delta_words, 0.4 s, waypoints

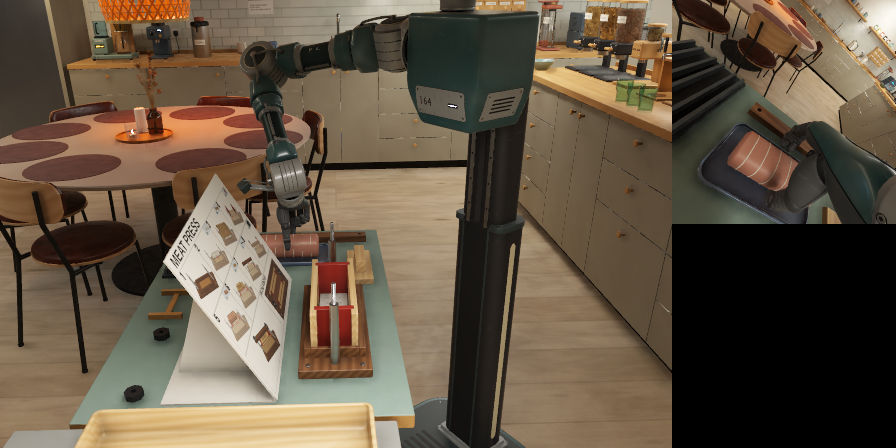R -130 577 1299, 0 100 0, -2 0 100, 67, tips 15 6 124, 24 87 125, 6 88 125, -10 40 66, -21 39 59. Base. Camera 622, -1 38 92, 100 2 0

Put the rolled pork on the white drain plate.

R down 7 away 1 tipaway 0 close 33t500507500i500486500m500487500r500500499l500500500 B500500500
